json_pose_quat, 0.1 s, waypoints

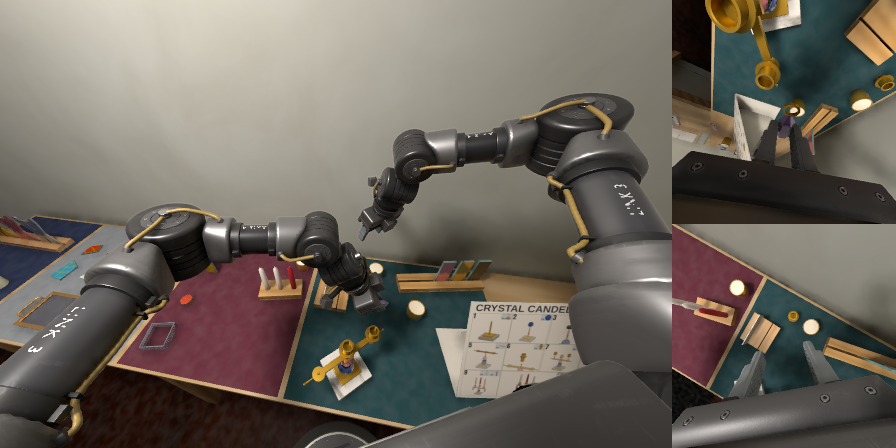R 567 -240 1141, 28 10 -95, 32 -95 0, 53. L 384 -200 1071, -6 -49 -87, 99 -12 0, 18. Base. Camera 131 -21 1617, 71 -18 -68, -25 -97 0
{"right": {"position": [0.567, -0.240, 1.141], "rotation": [0.026, -0.976, -0.159, -0.148], "gripper": 0.053}, "left": {"position": [0.384, -0.200, 1.071], "rotation": [0.171, 0.723, 0.640, -0.192], "gripper": 0.018}, "base": [0.000, 0.000, 0.000]}

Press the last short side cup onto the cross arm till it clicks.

{"right": {"position": [0.603, -0.243, 1.044], "rotation": [0.034, -0.965, -0.208, -0.154]}, "left": {"rotation": [0.173, 0.723, 0.640, -0.193], "gripper": 0.014}}
